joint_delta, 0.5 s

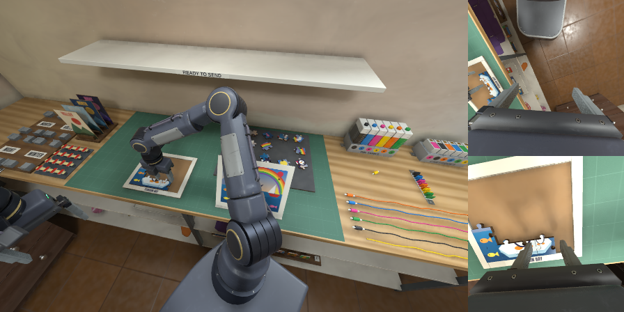R joints 25 45 38 91 -52 65 -78, 513 -220 48, 0 0 -100, -93 -37 0, 56. L joints -25 23 3 89 -19 79 33, 437 88 240, 0 0 -100, 0 100 0, 110. Torso joints 483. Base. Head -53 49. Camera 20 -63 674, 39 -53 -75, -80 -60 0

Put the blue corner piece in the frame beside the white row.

R603469462402556521581500 L500500500501500499500500 T501 B500500500
